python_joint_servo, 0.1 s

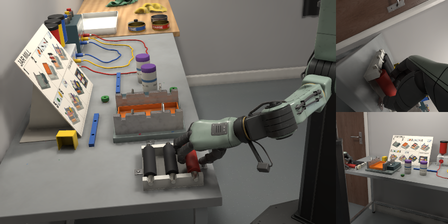R joints -9 -1 99 -63 -82 44, 522 -143 35, -12 -59 -80, 71 -61 35, 35, tips 19 30 148, 30 84 150, 8 83 149, -13 48 80. Torso joints 667. Base. Camera 1210 491 646, -62 -65 -45, -70 71 -5
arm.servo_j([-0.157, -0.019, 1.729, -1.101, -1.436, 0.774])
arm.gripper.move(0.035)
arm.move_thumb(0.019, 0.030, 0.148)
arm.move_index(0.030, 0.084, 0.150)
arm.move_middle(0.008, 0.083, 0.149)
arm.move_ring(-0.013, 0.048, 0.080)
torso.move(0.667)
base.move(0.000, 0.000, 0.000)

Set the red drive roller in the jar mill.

arm.servo_j([-0.158, -0.020, 1.729, -1.103, -1.435, 0.776])
arm.gripper.move(0.028)
arm.move_thumb(0.020, 0.032, 0.148)
arm.move_index(0.030, 0.083, 0.150)
arm.move_middle(0.008, 0.082, 0.149)
